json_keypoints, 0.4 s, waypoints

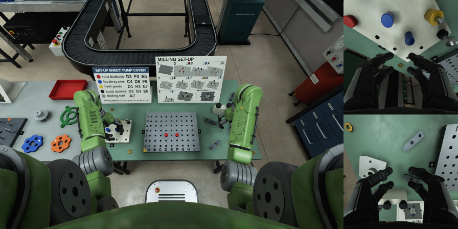R 438 -299 121, 0 0 -100, 0 100 0, 34, tips 18 -25 146, 18 25 147, -18 25 147, -18 -25 147. L 398 311 78, -26 -23 -94, 65 -76 1, 31, tips 18 24 147, 18 -24 147, -18 -24 147, -18 24 147. Base. Head 0 60. Camera 99 0 812, 50 0 -87, 0 -100 0
{"right": {"points": [438.2, -299.0, 241.5, 438.0, -325.7, 121.5, 438.0, -272.1, 121.5], "thumb": [18.4, -24.8, 146.4], "index": [18.4, 24.8, 146.8], "middle": [-18.4, 24.8, 146.8], "ring": [-18.4, -24.8, 146.8]}, "left": {"points": [429.0, 338.9, 190.8, 415.0, 291.6, 78.5, 381.6, 330.4, 78.0], "thumb": [18.4, 23.6, 146.7], "index": [18.4, -23.5, 146.9], "middle": [-18.4, -23.6, 146.7], "ring": [-18.4, 23.6, 146.6]}, "base": [0.0, 0.0, 0.000], "head": [-0.001, 1.046]}

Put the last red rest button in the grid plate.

{"right": {"points": [438.4, -298.5, 241.6, 438.1, -325.4, 121.6, 438.1, -271.3, 121.7], "index": [18.4, 25.2, 146.9], "middle": [-18.4, 25.2, 146.9], "ring": [-18.4, -25.2, 146.9]}, "left": {"points": [405.9, 450.9, 179.7, 391.5, 404.7, 66.9, 358.2, 443.8, 66.8], "index": [18.4, -23.4, 146.9], "middle": [-18.4, -24.2, 146.8], "ring": [-18.4, 24.2, 146.7]}, "base": [-0.1, 0.1, 0.000], "head": [-0.001, 1.045]}
